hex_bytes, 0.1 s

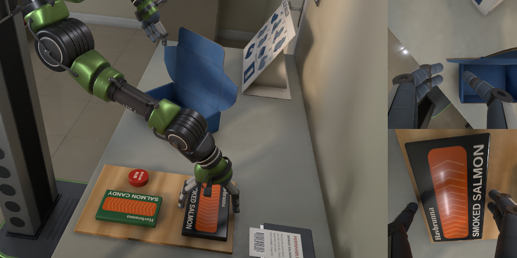R 87 727 674, 0 100 0, -99 0 13, 123, tips 0 -70 145, 12 69 147, -12 70 147. L -82 522 1225, 32 91 25, 61 0 -79, 32, tips 0 25 145, 12 -24 146, -12 -23 146. Base. Camera 757, 4 59 81, 100 -7 0

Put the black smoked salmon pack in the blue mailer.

8057FD80B800800800072800800800800800800800800800800800800800800800BFA800800800800800800800800800800800800
